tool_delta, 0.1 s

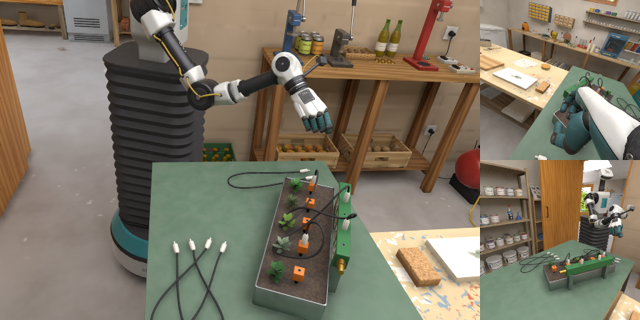R 295 508 974, 45 89 -3, 24 -15 -96, 10, tips 17 29 106, 17 65 108, 6 43 74, -10 40 66, -21 39 59. Base. Camera 701, 5 54 84, 100 -9 0

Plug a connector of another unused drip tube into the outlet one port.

R492497517500500500499t500500500i500500500m500500500r500500500l500500500 B500500500
